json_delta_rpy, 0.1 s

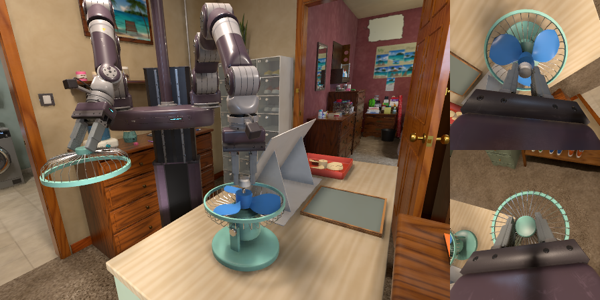R 467 -119 279, 62 -16 -77, -25 -97 0, 42. L 539 291 194, 0 0 -100, -8 -100 0, 29. Base. Camera 1057 235 407, -96 2 -26, 4 100 -5

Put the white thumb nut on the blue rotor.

{"right": {"grip": 0.34}, "left": {"position": {"x": -1.0, "y": -1.3, "z": -1.6}, "grip": 0.20}}
